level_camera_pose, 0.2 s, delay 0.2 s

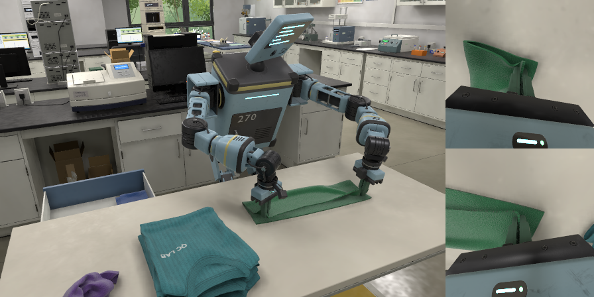R 132 693 1087, -3 99 10, -73 5 -68, 3. L 530 695 1227, -11 99 12, 38 15 -91, 3. Base. Camera 1516, -1 37 93, 100 3 0
R533673522497599510427505432003 L633674557489599512538515409003 B500500500

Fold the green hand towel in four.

R533674522497600510427505432040 L633674556490599511538515409040
